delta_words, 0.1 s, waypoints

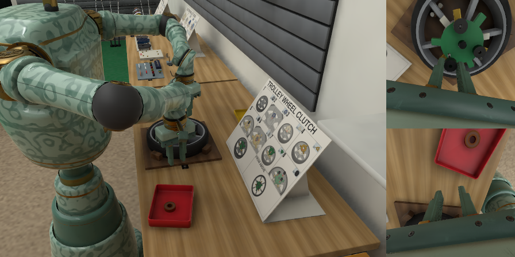R -58 577 785, 0 100 0, -86 0 -52, 30. L -34 551 1048, 0 100 1, -74 0 68, 24. Base. Camera 679, -1 51 86, 100 1 0

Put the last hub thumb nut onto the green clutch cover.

R away 1 tipaway 0 L down 6 near 4 ccw 2 close 23 B500500500
